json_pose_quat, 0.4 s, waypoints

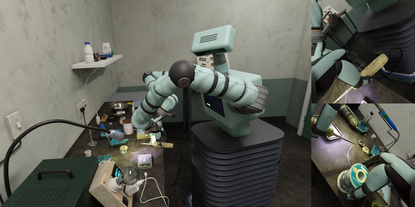R 417 -115 809, -1 -1 -100, 100 -4 0, 77, tips 13 -4 104, 18 84 106, 3 86 105. L 415 31 823, -15 14 -98, 68 73 0, 16, tips 12 -23 104, 19 -52 105, 3 -52 105. Base. Camera 625 801 1303, -22 -92 -32, -97 25 -5
{"right": {"position": [0.417, -0.115, 0.809], "rotation": [0.000, 0.720, 0.694, -0.004], "gripper": 0.077, "thumb": [0.013, -0.004, 0.104], "index": [0.018, 0.084, 0.106], "middle": [0.003, 0.086, 0.105]}, "left": {"position": [0.415, 0.031, 0.823], "rotation": [0.097, -0.363, -0.926, -0.036], "gripper": 0.016, "thumb": [0.012, -0.023, 0.104], "index": [0.019, -0.052, 0.105], "middle": [0.003, -0.052, 0.105]}, "base": [0.000, 0.000, 0.000]}

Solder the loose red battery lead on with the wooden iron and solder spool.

{"right": {"position": [0.417, -0.115, 0.804], "rotation": [-0.001, 0.718, 0.696, -0.005], "gripper": 0.044, "thumb": [0.013, 0.011, 0.105], "index": [0.018, 0.069, 0.106], "middle": [0.003, 0.066, 0.105]}, "left": {"position": [0.412, 0.038, 0.823], "rotation": [0.105, -0.403, -0.908, -0.044], "gripper": 0.002, "thumb": [0.016, -0.049, 0.094], "index": [0.016, -0.038, 0.099], "middle": [0.004, -0.043, 0.101]}, "base": [0.000, 0.001, -0.001]}
